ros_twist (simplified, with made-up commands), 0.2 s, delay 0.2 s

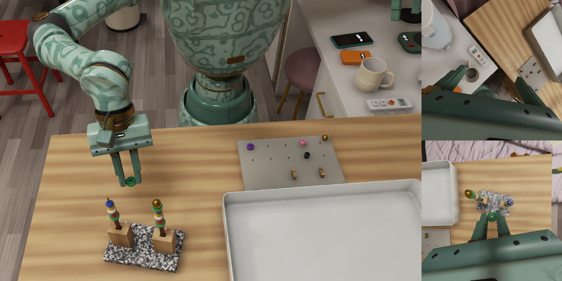R 615 -393 231, 38 -2 -92, -4 -100 1, 20. L 338 412 280, 43 -3 -90, 38 -90 22, 110. Base. Camera 1078 -372 874, -61 19 -77, 30 95 0

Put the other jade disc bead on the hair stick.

right_twist: {linear: {x: -0.003, y: -0.013, z: 0.003}, angular: {x: 0.01, y: -0.03, z: -0.05}}
right_gripper: {position: 0.000}
left_twist: {linear: {x: 0.000, y: 0.000, z: 0.000}, angular: {x: 0.00, y: 0.00, z: 0.00}}
left_gripper: {position: 0.110}
cmd_vel: {linear: {x: 0.000, y: 0.000}, angular: {z: 0.00}}
